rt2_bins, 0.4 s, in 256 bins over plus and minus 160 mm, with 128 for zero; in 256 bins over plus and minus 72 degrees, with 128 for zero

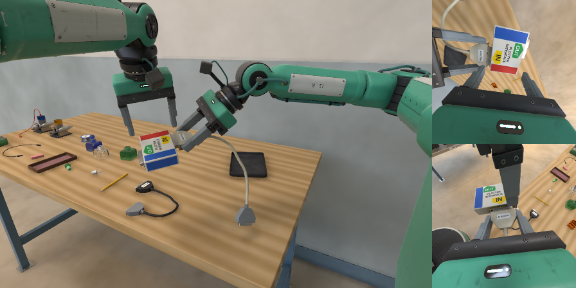R 562 -310 254, 57 51 -64, 79 -56 25, 55. L 612 -261 290, 15 -24 -96, 59 80 -11, 84. Camera 190 96 457, 53 -76 -37, -82 -57 -1

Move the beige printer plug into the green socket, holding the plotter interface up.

0 128 128 128 128 128 128 151 131 125 114 127 128 127 60
